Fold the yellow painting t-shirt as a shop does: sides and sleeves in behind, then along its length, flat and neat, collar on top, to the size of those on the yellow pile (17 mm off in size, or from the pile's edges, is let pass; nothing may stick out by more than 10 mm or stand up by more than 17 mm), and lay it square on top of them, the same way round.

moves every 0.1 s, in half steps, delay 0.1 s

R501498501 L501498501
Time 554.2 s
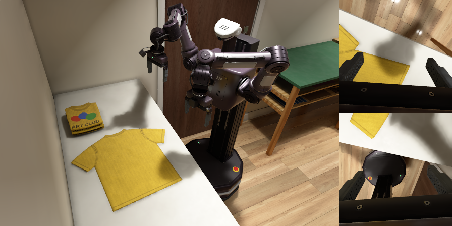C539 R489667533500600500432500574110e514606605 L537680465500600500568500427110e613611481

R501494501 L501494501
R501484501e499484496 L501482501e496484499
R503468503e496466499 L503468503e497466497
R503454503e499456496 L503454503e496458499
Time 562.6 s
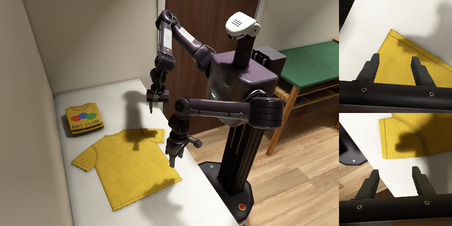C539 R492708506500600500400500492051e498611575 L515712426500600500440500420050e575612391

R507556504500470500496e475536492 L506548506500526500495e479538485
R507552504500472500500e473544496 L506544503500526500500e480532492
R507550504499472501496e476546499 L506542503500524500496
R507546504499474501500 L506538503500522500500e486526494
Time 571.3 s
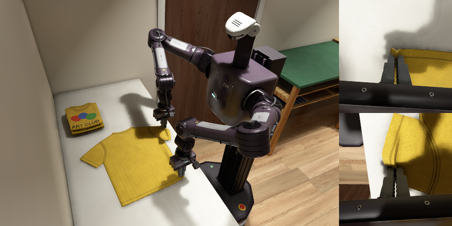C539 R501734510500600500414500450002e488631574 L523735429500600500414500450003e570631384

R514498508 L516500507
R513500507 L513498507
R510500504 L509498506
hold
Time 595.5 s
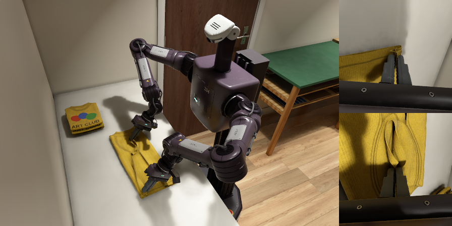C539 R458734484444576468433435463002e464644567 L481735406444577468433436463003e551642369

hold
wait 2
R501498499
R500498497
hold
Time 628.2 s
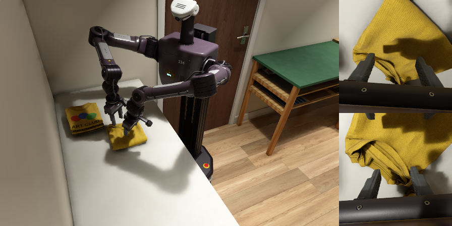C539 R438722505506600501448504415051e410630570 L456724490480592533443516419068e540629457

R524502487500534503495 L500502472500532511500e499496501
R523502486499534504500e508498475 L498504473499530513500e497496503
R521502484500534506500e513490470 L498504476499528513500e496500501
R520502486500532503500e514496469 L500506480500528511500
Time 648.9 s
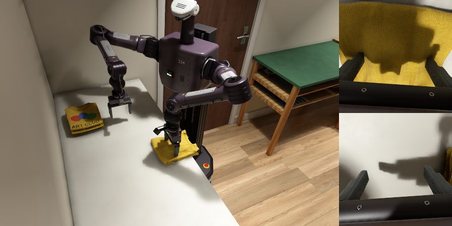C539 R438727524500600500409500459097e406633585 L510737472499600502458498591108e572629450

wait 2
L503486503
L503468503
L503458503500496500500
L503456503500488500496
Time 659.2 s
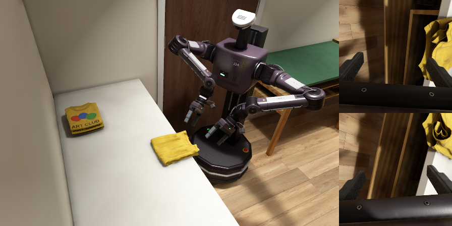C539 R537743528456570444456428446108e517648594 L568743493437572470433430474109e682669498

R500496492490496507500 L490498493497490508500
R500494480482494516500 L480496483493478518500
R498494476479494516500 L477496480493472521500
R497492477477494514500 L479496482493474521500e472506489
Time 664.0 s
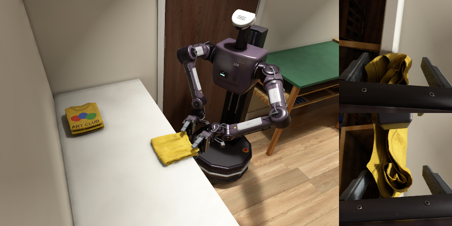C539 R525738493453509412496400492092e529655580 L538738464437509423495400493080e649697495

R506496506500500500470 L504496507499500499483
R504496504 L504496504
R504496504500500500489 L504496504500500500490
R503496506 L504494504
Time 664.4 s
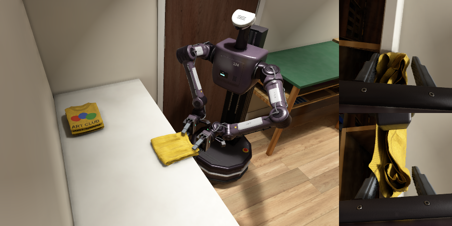C539 R526737493453509412496400492049e529655580 L539737464437509423494400493049e650697495

hold
hold
R500498503499500501490 L500498503500500500491
hold
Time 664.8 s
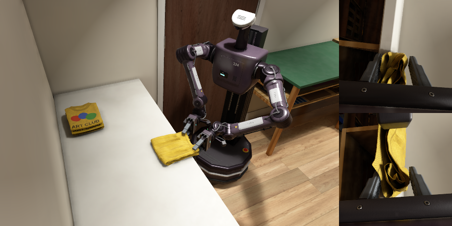C539 R526737494453509412496400492039e529655581 L539737465437509423494400493039e650697494

L501498504
hold
hold
hold
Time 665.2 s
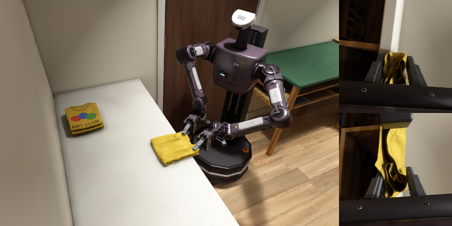C539 R527737494453508412496400493036e529655580 L539737465437509423494400493037e650697494

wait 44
R501498504500500500490 L500498503500500500490
R501498504500500500490
R500498503500500500490
hold
hold
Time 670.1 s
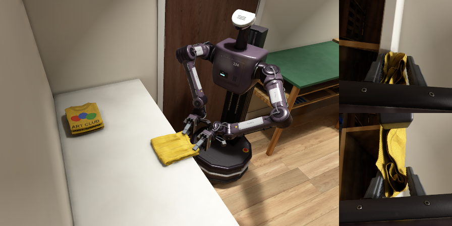C539 R527737494453509412496400492028e529655581 L539737465437509423494400493029e650697494

R501498501499500499490
hold
R500498503500500500510
hold
hold
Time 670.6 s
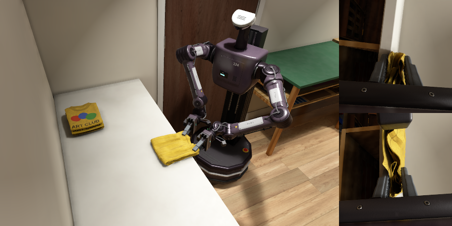C539 R527737494453509412496400493018e529655581 L539737465437509423494400493027e650697495

hold
hold
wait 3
R500500503500500500497 L500500503499500501497
R500502503500500500497 L501502504499500501497
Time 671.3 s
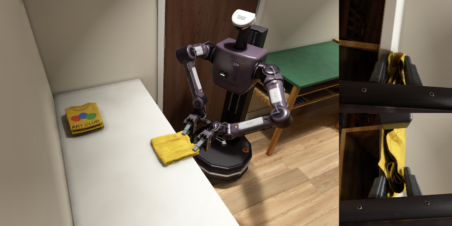C539 R527737494453509412496400492028e529655581 L539737465437509423495400493027e650697495

R500504503 L501502504
R501504504 L500502503
R501504504 L500504503
R500506503500500500497 L500506503500500500497
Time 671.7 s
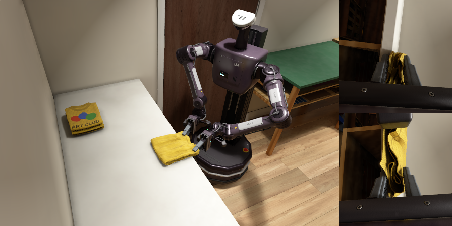C539 R527738494453509412496400492025e529656580 L539738465437508423495400493024e650698495

hold
R500500503500500500497 L500500503499500499497
hold
R500498503500500500497 L500498503500500500497
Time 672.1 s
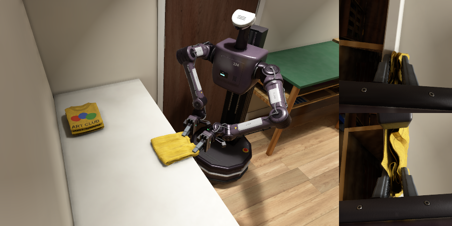C539 R527739494453509412496400492019e529656580 L539739465437509423494400494018e649698495

hold
R501498501499500499497 L501498504500500500497
hold
R500498503500500500497 L500498503500500500497
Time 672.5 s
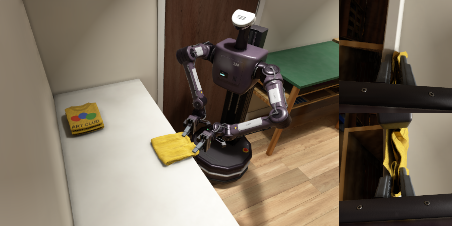C539 R527739494453509412496400493013e529656580 L539739465437509423495400493013e649698495

hold
R500498503500500500497 L501500501500500500497
hold
R500500503500500500497 L500500503
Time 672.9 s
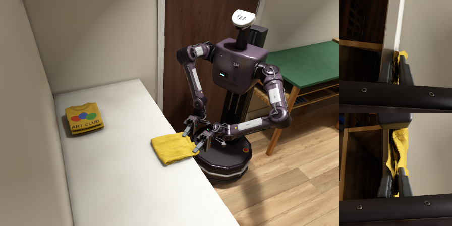C539 R527738494453508412496400493008e529656580 L539738465437508423495400493009e650698495

hold
L500500503501500499497
hold
hold
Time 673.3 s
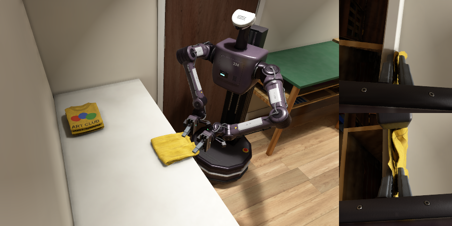C539 R527738494453508412496400493007e529656580 L539738465437509423495400493008e650698495

hold
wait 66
R500500503503500494500 L500502503501500493500
R500500503503500489500 L500502503503500489500
R500500503506500486500 L500502503506500486500
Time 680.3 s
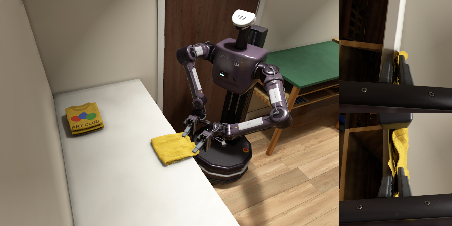C539 R527738494453511412492401492007e528655581 L539738465437512423491401492008e651697495

R500500503507502484500 L500500503507500484500
R500500503506502483500 L500500503507500482500
R500500503507500482500 L500500503507502479500
R500498503507500479500e490480516 L501498504507502479500
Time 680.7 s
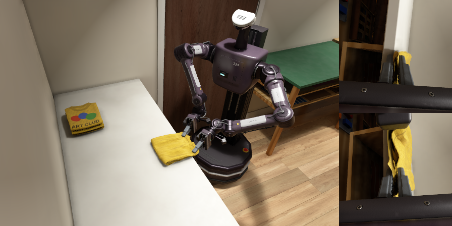C539 R527738494455522414479403487007e525653584 L539738465439524424477403487008e655696494

R500496503508500477500 L501496504508500477500
R499494501510500476500e472490528 L500494503510500476500
R500492503510500476500e459500538 L500492503510502476500
R500488503508500475500e454510541 L500490503510502476500
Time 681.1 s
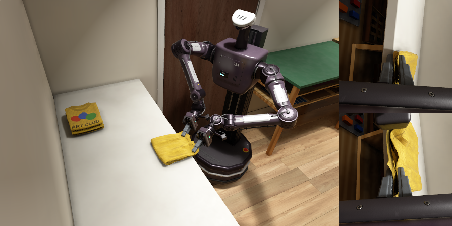C539 R527737494459533415464408481007e519650590 L539737465444537426463409482008e658698495

R500486503510500473500e454512544 L501486501510500473500
R500484503510500473500e456520541 L501486501510500473500
R500484503508502475500e462522538 L503484503510500473500
R500482503508502475500e473512533 L503482503510500473500
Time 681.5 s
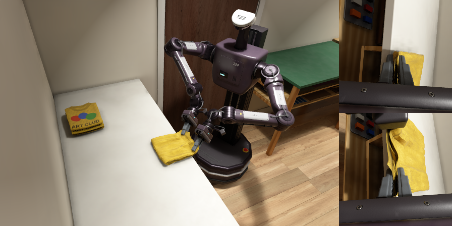C539 R527733494467548419445420475007e509654600 L539733465453555430445421475008e653706498

R499480501511500474500 L501480501511500474500e427532520
R500476500511500474500 L501478501511500474500
R501474501510500476500 L500470503510500476500e404520532
R500478503508500480500 L493468507506502480500e403550561
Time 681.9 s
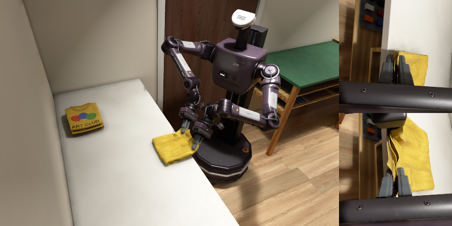C539 R527729494476559423433433470007e506653605 L539729465463566435433432469008e636713504

R500480503507500484500 L500478503506500483500e411570587
R501482501507500487500 L508492500508498483500e421550580
R501480501506500486500 L507484501506500483500e425516561
R501474501507500482500 L503472503506500480500e427494551
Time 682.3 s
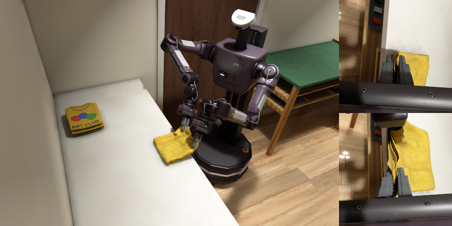C539 R527725494483565426426442466007e506651608 L540725465471574439426442466008e617724521

R500470503508500480500 L501468504507500479500e439482538
R501470501510500482500 L501468504507500479500e456476519
R501472501508500483500 L504470501506498483500e469472506
R503472500507500484500 L503470500506498486500e473470499
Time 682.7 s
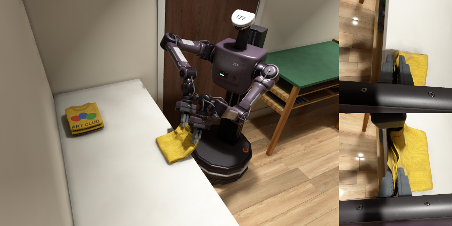C539 R527719494493572430418456463007e505649610 L540719465482581444418456463008e606720528

R500474500506500486500 L501472501506500486500e482474493
R501478501506500486500 L503476503506500486500e494480486
R501482501504500490500 L503482503503500492500e503488486
L503492503501500496500e504494490
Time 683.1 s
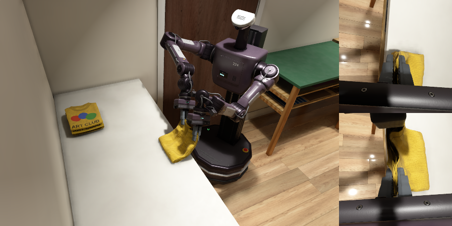C539 R526715494500575433414466462007e505648611 L539715465490584447415465461008e603716527

Le503496492
hold
hold
R503498503
hold
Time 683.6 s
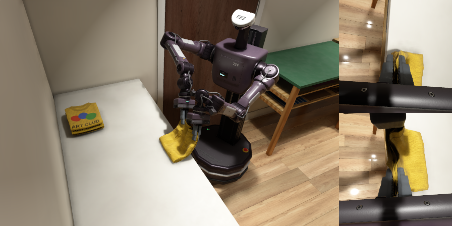C539 R526714494500575434414466461007e505648611 L539714465491585447414466461008e603716527

L504498501
hold
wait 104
R501500501
hold
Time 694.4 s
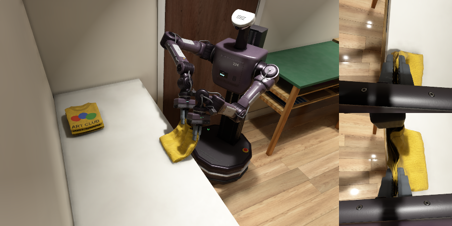C539 R526714494500575434414466462007e505648611 L540714465491585447414466461008e603716527

Re500500494 L503500500e506494494
Re499496493 Le508490494
Re499494493 Le508488494
Re499494493 Le510486493
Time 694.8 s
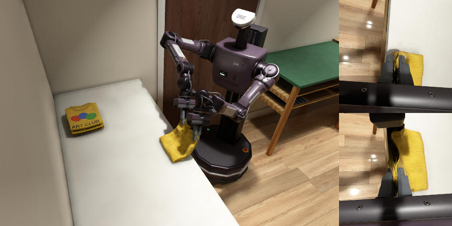C539 R526714494500575434414466461007e505647611 L540715465491584447414466461008e605715527

Re497492492 Le511484494
R501500501e497490492 Le513482493
Re499488490 Le516480493
R501500501e499486490 L503500503e517476491
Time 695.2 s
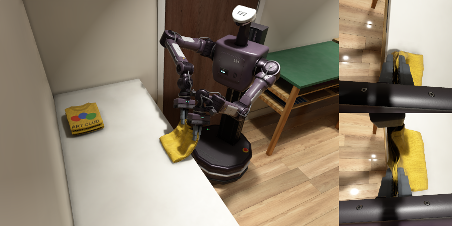C539 R526715494500575434414466461007e504644610 L540715465491584447414466461008e607712526

Re499484490 Le517472491
Re499484490 Le518470490
Re499484490 Le521468487
Re499482490 Le520466486
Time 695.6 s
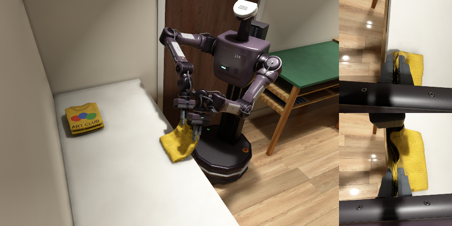C539 R526715494500575434414466461007e504640608 L540715465491584447414466461008e611707525

Re500482489 Le520464486
Re500484489 Le521464484
Re500484489 Le521460484
Re500484489 Le520458483
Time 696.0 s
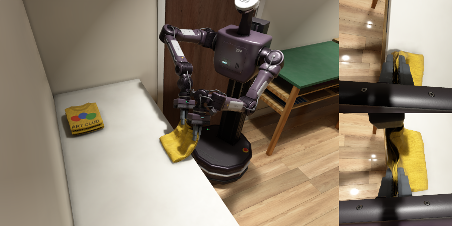C539 R526715494500575434414466461007e503635607 L540715465491584447414466461008e616700523

Re500484489 Le521456482
Re501482487 Le521454482
Re501482487 Le520452480
Re503482489 Le518452482
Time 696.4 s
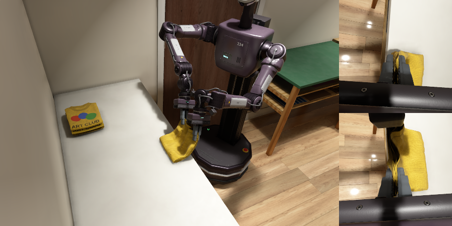C539 R526715494500575434414466462007e503631605 L540715465491584447414466461008e621690520

Re503484489 Le517452483
Re504484487 Le517452483
Re504484487 Le514450483
Re506486489 Le511456486
